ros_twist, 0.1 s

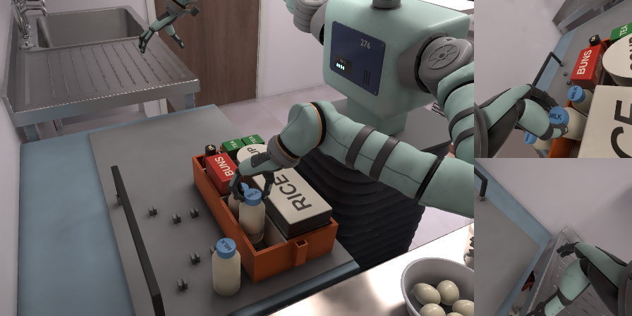R 461 -459 249, 0 1 -100, 100 -9 0, 81, tips 13 -22 96, 18 101 97, 3 101 98. L 462 177 158, 0 0 -100, -87 49 0, 29, tips 13 -18 105, 18 -59 105, 3 -59 105. Base. Camera 723 665 649, -34 -73 -59, -91 42 0

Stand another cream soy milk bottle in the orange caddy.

right_twist: {linear: {x: 0.000, y: 0.000, z: 0.000}, angular: {x: 0.00, y: 0.00, z: 0.00}}
right_gripper: {position: 0.081}
right_thumb: {thumb_x: 0.000, thumb_y: 0.000, thumb_z: 0.000}
right_index: {index_x: 0.000, index_y: 0.000, index_z: 0.000}
right_middle: {middle_x: 0.000, middle_y: 0.000, middle_z: 0.000}
left_twist: {linear: {x: 0.002, y: 0.001, z: -0.072}, angular: {x: 0.00, y: 0.00, z: 0.00}}
left_gripper: {position: 0.014}
left_thumb: {thumb_x: 0.000, thumb_y: 0.000, thumb_z: 0.000}
left_index: {index_x: 0.000, index_y: 0.000, index_z: 0.000}
left_middle: {middle_x: 0.000, middle_y: 0.000, middle_z: 0.000}
cmd_vel: {linear: {x: 0.000, y: 0.000}, angular: {z: 0.00}}
